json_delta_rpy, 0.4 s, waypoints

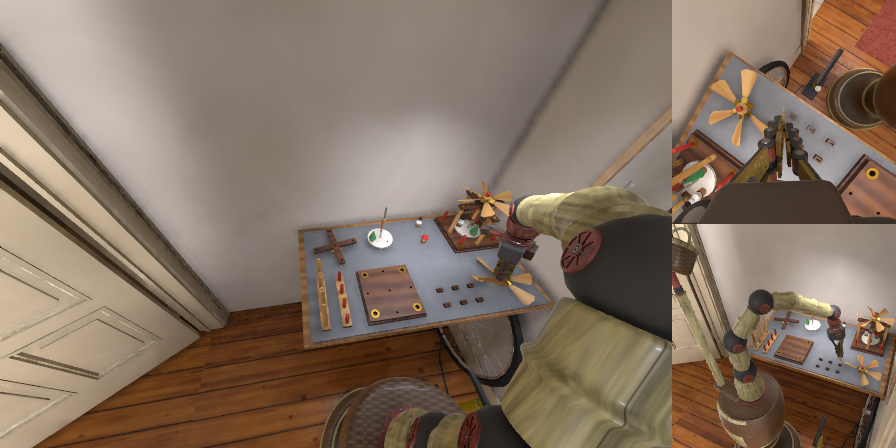R 454 -341 181, -5 -22 -97, -72 68 -12, 2. Base. Camera 56 190 826, 69 1 -72, 2 -100 0

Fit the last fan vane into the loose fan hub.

{"arm": {"position": {"x": -24.3, "y": -28.8, "z": -19.8}, "rotation": {"roll": 22.2, "pitch": -4.9, "yaw": -25.9}, "grip": 0.00}, "base": {"forward": 0.1, "left": 0.0, "turn_left": 0.0}}
